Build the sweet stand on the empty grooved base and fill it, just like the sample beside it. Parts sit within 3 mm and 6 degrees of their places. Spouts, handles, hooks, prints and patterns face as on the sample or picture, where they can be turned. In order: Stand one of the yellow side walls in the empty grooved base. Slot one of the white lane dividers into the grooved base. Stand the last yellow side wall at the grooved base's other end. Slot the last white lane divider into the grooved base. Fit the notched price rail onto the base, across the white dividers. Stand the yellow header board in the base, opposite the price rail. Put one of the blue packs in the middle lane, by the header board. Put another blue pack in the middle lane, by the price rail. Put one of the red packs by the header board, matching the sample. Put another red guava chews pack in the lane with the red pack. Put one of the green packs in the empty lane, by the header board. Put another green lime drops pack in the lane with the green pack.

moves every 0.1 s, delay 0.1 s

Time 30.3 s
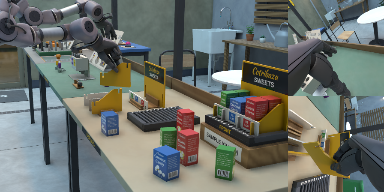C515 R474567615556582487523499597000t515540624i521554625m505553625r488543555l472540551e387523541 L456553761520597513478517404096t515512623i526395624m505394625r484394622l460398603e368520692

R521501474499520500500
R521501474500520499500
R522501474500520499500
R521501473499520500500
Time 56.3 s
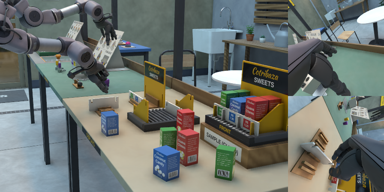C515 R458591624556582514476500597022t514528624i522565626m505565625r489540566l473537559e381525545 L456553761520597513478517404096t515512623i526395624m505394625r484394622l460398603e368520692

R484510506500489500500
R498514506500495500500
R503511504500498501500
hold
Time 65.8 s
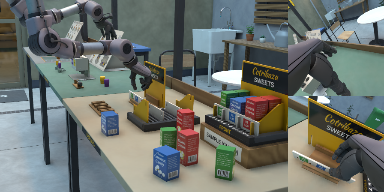C515 R496593648489596526593500538023t515528624i522566625m505565625r489540566l473538559e411537581 L456553761520597513478517404096t515512623i526395624m505394625r484394622l460398603e368520692

R498508504501500500500
hold
hold
hold
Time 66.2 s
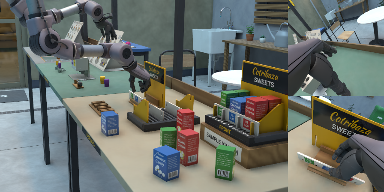C515 R495597651488595529593500537023t515528624i522566625m505565625r489540566l473538559e411537584 L456553761520597513478517404096t515512623i526395624m505394625r484394622l460398603e368520692

R500506501t500501500i500498500m500498500
R499512503i500499500m500499500
R498516505t501508498i500496499m500497499r500500499
R497518506t500501500i500499500m500499500r500501500
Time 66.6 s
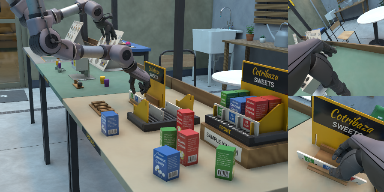C515 R495599651488595529593500537021t515529624i522565625m505564625r489540566l473538559e411538585 L456553761520597513478517404096t515512623i526395624m505394625r484394622l460398603e368520692

R497517505t500501500i500499500r500500501
R498513504t501507498i500496499m500496499r500500499l500500499
R500506502t500499501i500499500m500499500r500499500l500500501
R500502501t500501500m500499500
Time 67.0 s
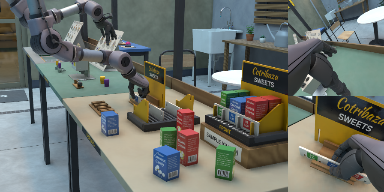C515 R494606654488595529593500537015t515532624i522563625m505562625r489540566l473538559e411538589 L456553761520597513478517404096t515512623i526395624m505394625r484394622l460398603e368520692

Rt501508498i500496499m500496498r500500499l500500499
Rt500499501i500500501m500500501r500501500l500499500
Rt500501501i500497501m500497501l500499500
Rt499499502i500498501m500498502r500500501l500500501
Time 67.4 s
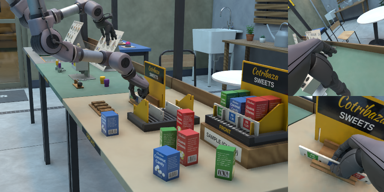C515 R494606654488595529593500537006t516538623i522559624m505559624r489540565l473538559e411538590 L456553761520597513478517404096t515512623i526395624m505394625r484394622l460398603e368520692

Rt500503501i499494500m500495500
Rt500505500i499493500m500494500
Rt500506500i499494500m500494500
R500496500t500504499i500497499m500498499
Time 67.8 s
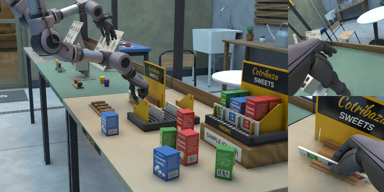C515 R494606654488595529593500537004t515537625i521556626m505556626r489540566l473538560e411538590 L456553761520597513478517404096t515512623i526395624m505394625r484394622l460398603e368520692

R500489500t501514495i499493497m500494496r500500498l500500498
R500481498500501500500t503525489i499489494m500490493r500500497
R500475496500503500500t504529486i499486493m500487492l500500497
R499477490500507500500t504527487i499485493r500500497
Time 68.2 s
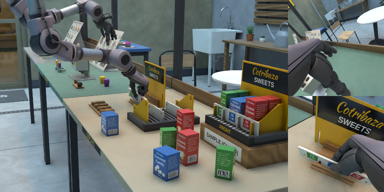C515 R494602654489595529593500537000t515540624i521554626m505555625r489540564l473538558e410538588 L456553761520597513478517404096t515512623i526395624m505394625r484394622l460398603e368520692

R498482483500511499500i499483493m500486493r500500497l500500498
R497487478500515499500l500500498
R497492476500517499500r500500497l500500498
R497494475500518499500
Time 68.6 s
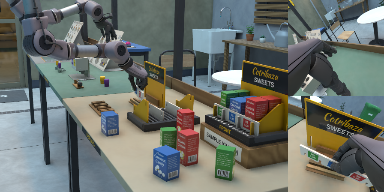C515 R493594647494595530597499523000t515541624i521555626m505554625r489540561l473538556e405538582 L456553761520597513478517404096t515512623i526395624m505394625r484394622l460398603e368520692

R497496474500518499500r500501497l500501498
R497496473500519499500
R497496474500519499500
R497495475500518499500r500501498l500501498
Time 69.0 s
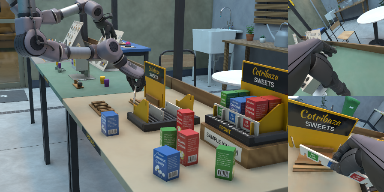C515 R492592636503595531600498496000t515540624i521555626m505554625r488541558l473538553e399538576 L456553761520597513478517404096t515512623i526395624m505394625r484394622l460398603e368520692

R496496475499518499500
R497496475499519499500
R499496475500519499500
R502496477500519499500r500501500l500501499
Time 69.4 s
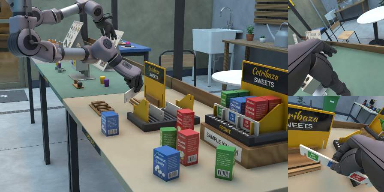C515 R491590625513595528595496469000t515540624i521555626m505554625r488542556l472539552e395537572 L456553761520597513478517404096t515512623i526395624m505394625r484394622l460398603e368520692

R506496478499519499500
R510496482499518500500
R515496483499518500500
R520497485499519499500
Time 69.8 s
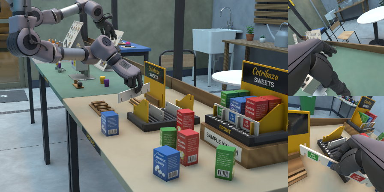C515 R494588616521595523583495445000t515540624i521555626m505554625r488543556l472540551e396537571 L456553761520597513478517404096t515512623i526395624m505394625r484394622l460398603e368520692

R524496488499519499500
R527496490499518499500
R530496490499518499500
R530497491499518500500
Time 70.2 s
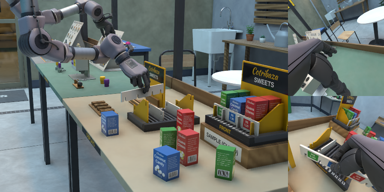C515 R503587610527595516565494425000t515540624i521555626m505554625r488543556l472540551e406537575 L456553761520597513478517404096t515512623i526395624m505394625r484394622l460398603e368520692

R527497493499516500500
R521502494499513500500
R512509496499508500500
R505511498
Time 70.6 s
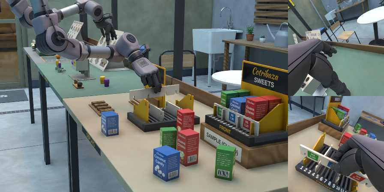C515 R515586606530595508546493412000t515540624i521555626m505554625r488543556l472540551e418536583 L456553761520597513478517404096t515512623i526395624m505394625r484394622l460398603e368520692

R501506500
hold
hold
R500504501501500500500
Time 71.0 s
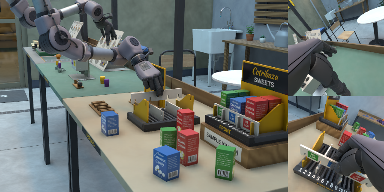C515 R516589606530595507544493410000t515540624i521555626m505554625r488543556l472540551e420535585 L456553761520597513478517404096t515512623i526395624m505394625r484394622l460398603e368520692

R501509502501501501500
R501511501
R500511501
R500511500
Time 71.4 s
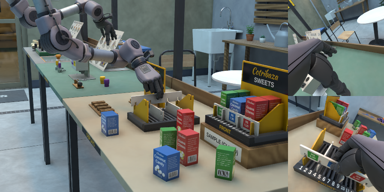C515 R516593606530595507543494410000t515540624i521555626m505554625r488543556l472540551e420535586 L456553761520597513478517404096t515512623i526395624m505394625r484394622l460398603e368520692

R500512500
R500512500
R500511500
R500511500
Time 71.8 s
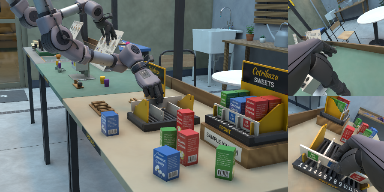C515 R516598606530595507543494410000t515540624i521555626m505554625r488543556l472540551e421535588 L456553761520597513478517404096t515512623i526395624m505394625r484394622l460398603e368520692

R500509500
R500505500
hold
hold
Rt503520492i499487495m500490495
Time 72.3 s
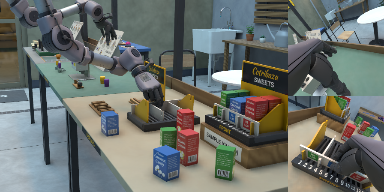C515 R516601606530595507543494410000t515540624i521555626m505554625r488543556l472540551e421535589 L456553761520597513478517404096t515512623i526395624m505394625r484394622l460398603e368520692

Rt501507498i500496499m500496499
Rt500499500i500501500m500501500
hold
Ri500501500
R499499500t500500499m500501500
R498492499t500498500i500503500m500503500
R496485499500499500500t500493500i501507499m500507500r500499503l500499502
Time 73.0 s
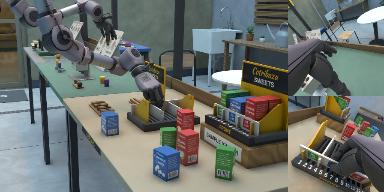C515 R516601606530595507543494410004t515538624i521557626m505556626r488543556l472540551e421535589 L456553761520597513478517404096t515512623i526395624m505394625r484394622l460398603e368520692

R495477501500497500500t500492500i501507499r500498506l500499504
R495472505500494500500t500495500i500505500r500497507l500499504
R497468512501489501500i500501500r500499506l500499505
R500466517501484501500r500499504l500499504
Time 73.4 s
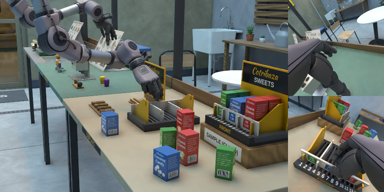C515 R514592607529595509547494412017t515531624i522563625m505562626r489541561l473539554e418536584 L456553761520597513478517404096t515512623i526395624m505394625r484394622l460398603e368520692

R501466519500482500500r500500503l500499504
R501466520500482500500
R501468520501482501500
R501472520501482501500t500498500i500502500m500502500
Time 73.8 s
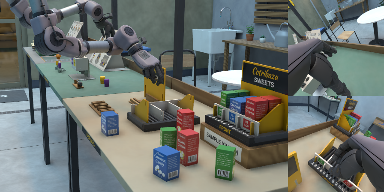C515 R514577615526595516567495426017t515531624i522563625m505563626r489540566l473538559e416536580 L456553761520597513478517404096t515512623i526395624m505394625r484394622l460398603e368520692

R501476520501481500500m500503500
R501481520501482500500t500498500i500502500
R501486520501482501500
R502488521501481501500t500499500
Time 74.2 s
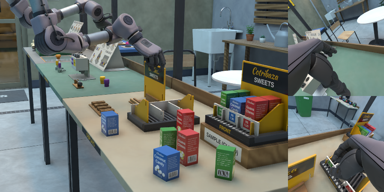C515 R514567624520595523584496446021t515529624i522565625m505565626r489540566l473538559e417535578 L456553761520597513478517404096t515512623i526395624m505394625r484394622l460398603e368520692

R501492521501482501500
R501493520500482500500
R501494521500481500500
R502495520501482501500
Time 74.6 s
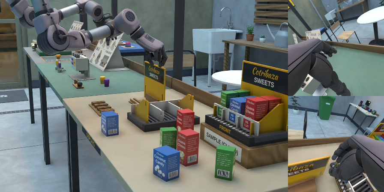C515 R514563633511595528595497470022t515528624i522565625m505566626r489540566l473538559e420535579 L456553761520597513478517404096t515512623i526395624m505394625r484394622l460398603e368520692

R502496521501482501500
R501496520500482501500
R501496521500481501500
R501496521501481501500
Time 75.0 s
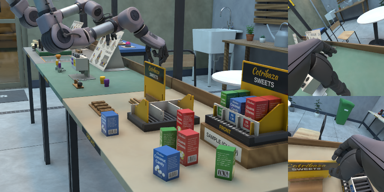C515 R515561641503595530600498497022t515528624i522565625m505566626r489540566l473538559e424534580 L456553761520597513478517404096t515512623i526395624m505394625r484394622l460398603e368520692

R501496521501482501500
R501496520500483501500
R501498520500483501500
R501502518501486501500
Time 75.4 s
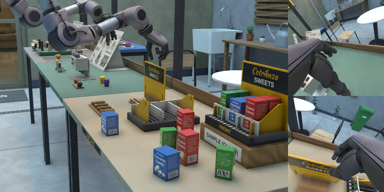C515 R515560650493595530597500524022t515528624i522565625m505566626r489540566l473538559e429532584 L456553761520597513478517404096t515512623i526395624m505394625r484394622l460398603e368520692

R499509514501491500500
R498512509500496500500
R498510503
hold
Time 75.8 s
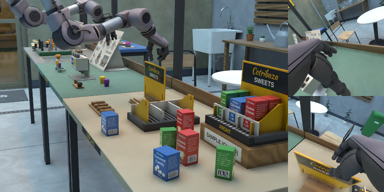C515 R514562656488595529593500537022t515528624i522565625m505566626r489540566l473538559e431531588 L456553761520597513478517404096t515512623i526395624m505394625r484394622l460398603e368520692

R500500500
hold
R500501501t500502500i500499500m500498500
R500505501t500501500i500499500m500499500
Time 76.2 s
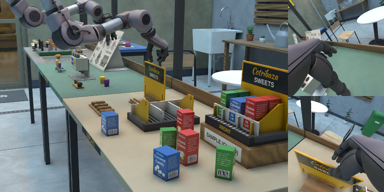C515 R514563657488595529593500537022t515528624i522565625m505566626r489540566l473538559e431532588 L456553761520597513478517404096t515512623i526395624m505394625r484394622l460398603e368520692

R499510503t501508498i500496499m500496498r500500499
R497516504t500501500i500499500m500498500r500500501
R497519505t500501500m500498500r500500501
R498517505t501509498i500496499m500495499r500500499l500500499
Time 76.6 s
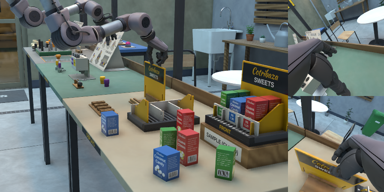C515 R514567658488595528593500537015t515533623i522562625m505563625r489540566l473538559e429532590 L456553761520597513478517404096t515512623i526395624m505394625r484394622l460398603e368520692

R499512504t500499500i500499500m500499500r500500499l500500501
R500507502t500502500i500498500m500498500
Rt500509497i500495499m500495498r500500498l500500499
Rt500498501i500501500m500500501r500500501l500499500
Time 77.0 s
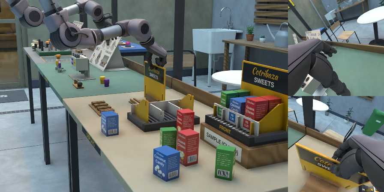C515 R513573659488595529593500537012t516534623i522561625m505560625r489540565l473538560e428533592 L456553761520597513478517404096t515512623i526395624m505394625r484394622l460398603e368520692

Rt500505499i500497499m500497499r500500499l500500498
Rt501510496i500495498m500494497r500501498l500500498
Rt503523490i499488496m500488494r500500497
Rr500500497l500500498
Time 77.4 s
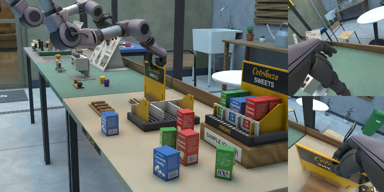C515 R513573659488595529593500537003t515540622i521558624m505557624r489540564l473538558e428533592 L456553761520597513478517404096t515512623i526395624m505394625r484394622l460398603e368520692

R500498500r500500497l500500498
R500491500i499490497m500489496l500500498
R500483500m500489495r500500497l500500498
R501476500t503520491i499489496m500488495r500501497l500501498
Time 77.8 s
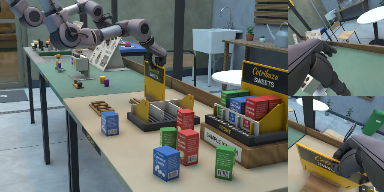C515 R513572659488595528593500537000t515541622i521556624m505556624r489541560l473538555e428533592 L456553761520597513478517404096t515512623i526395624m505394625r484394622l460398603e368520692

R501472500t503521491l500501498
R501471498500502500500
R501473497500505500500i499489496r500501498l500501498
R501481495500510500500
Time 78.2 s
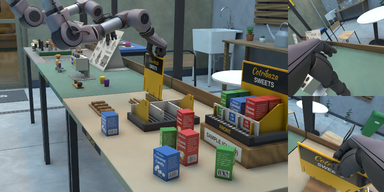C515 R513561659489595529593500536000t516541622i521556624m505555624r488541557l473539553e430532591 L456553761520597513478517404096t515512623i526395624m505394625r484394622l460398603e368520692

R501486493500515499500
R501490491500518499500
R502491491500519499500
R502490491500519499500
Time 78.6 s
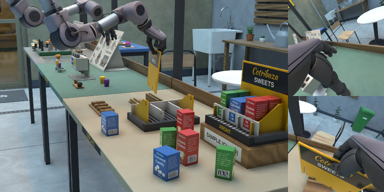C515 R514555656496595530598499518000t516541622i521556625m505555624r488542556l472539552e428533592 L456553761520597513478517404096t515512623i526395624m505394625r484394622l460398603e368520692

R501490491500519499500
R501490490500519499500
R502490491499519499500
R502490491499519499500
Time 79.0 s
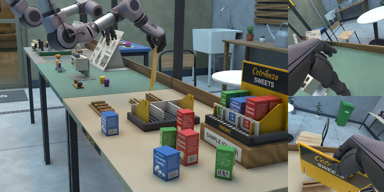C515 R515551652506595531599498489000t516541622i521556625m505555624r488542556l472539552e424534596 L456553761520597513478517404096t515512623i526395624m505394625r484394622l460398603e368520692

R502490492500520499500
R502490491500520499500t502520491i499487495r500501500l500501499
R502490491499520499500
R502490491499519500500
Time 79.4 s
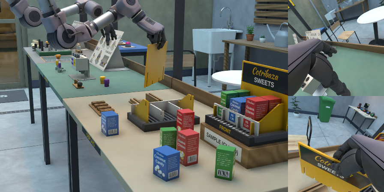C515 R516547648515595528592496462000t516541622i521556625m505555624r488542556l472540551e423534602 L456553761520597513478517404096t515512623i526395624m505394625r484394622l460398603e368520692

R502489492499519500500
R502489492499519499500
R502490492499519499500
R502490491499519499500
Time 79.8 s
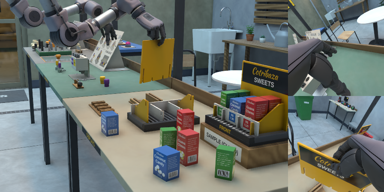C515 R517542644523595521578495438000t515541622i521556625m505555624r488543556l472540551e424532608 L456553761520597513478517404096t515512623i526395624m505394625r484394622l460398603e368520692

R503490491499519499500
R503490492499518500500
R502492494499516500500
R501493495499512500500
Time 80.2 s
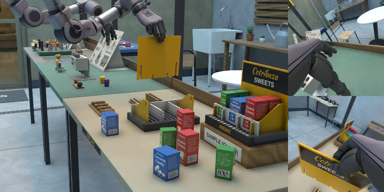C515 R518539640529595513558494419000t515541622i521556625m505555624r488543556l472540551e428529613 L456553761520597513478517404096t515512623i526395624m505394625r484394622l460398603e368520692

R501495497499508500500
R501498498500504500500
hold
hold
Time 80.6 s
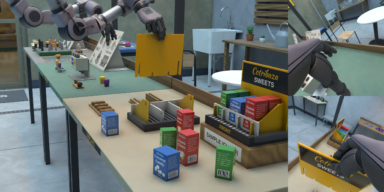C515 R519537639530595508547493412000t515541622i521556625m505555624r488543556l472540551e430528616 L456553761520597513478517404096t515512623i526395624m505394625r484394622l460398603e368520692

R500499500
B499499500
B496494499
B488484498
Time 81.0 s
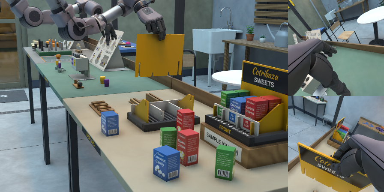C515 R519537638530595509547493412000t515541622i521556625m505555624r488543556l472540551e430528616 L456553761520597513478517404096t515512623i526395624m505394625r484394622l460398603e368520692

B479472496
B471462495
B466454494
B463451494
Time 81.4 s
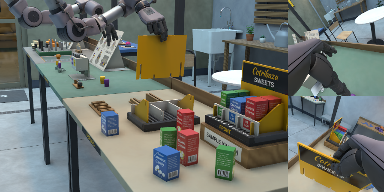C515 R520537624530595508546493412000t515541622i521556625m505555624r488543556l472540551e432528602 L459553747520597512477517404096t515512623i526395624m505394625r484394622l460398603e370520679

B463450494
B465453494
B468457495
B474466496
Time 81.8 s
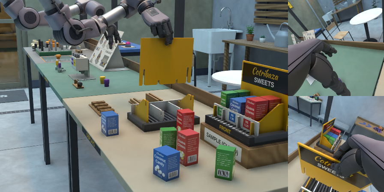C515 R523537595530595508545493411000t515541622i521556625m505555624r488543556l472540551e435528575 L464554719520597512475517405096t515512623i526395624m505394625r484394622l460398603e374520653

Ri499487494 B482476497
B492489498
hold
hold
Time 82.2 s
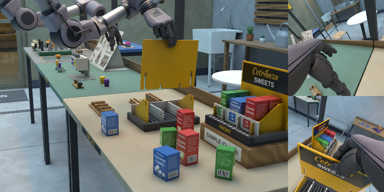C515 R525537580531595507544493410000t515541623i521556625m505555624r488543556l472540551e436528561 L467554704520597512474517405096t515512623i526395624m505394625r484394622l460398603e376520639

hold
hold
hold
hold
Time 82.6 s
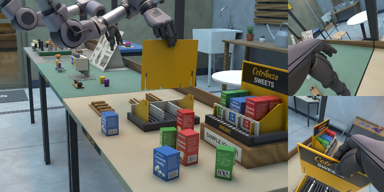C515 R525537581531595507544493410000t515541623i521555624m505555624r488543556l472540551e436528561 L467553705520597512474517405096t515512623i526395624m505394625r484394622l460398603e376520640

R500506501499499498500
R499512502497499496500
R498516502
R499516501499499498500
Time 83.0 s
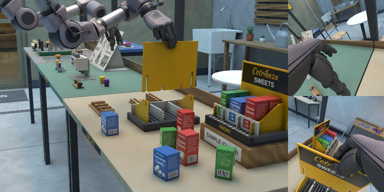C515 R525539581533594506544490411000t515541623i521555624m505555624r488543556l472540551e434529561 L467553705520597512474517405096t515512623i526395624m505394625r484394622l460398603e376520640

R501509500
hold
hold
R500500500
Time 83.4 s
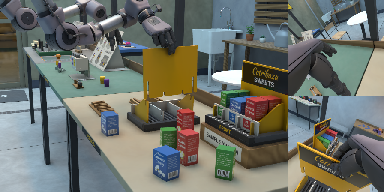C515 R525544581535594505545488411000t515541623i521555624m505555624r488543556l472540551e432530560 L467553705520597512474517405096t515512623i526395624m505394625r484394622l460398603e376520640

hold
hold
hold
hold
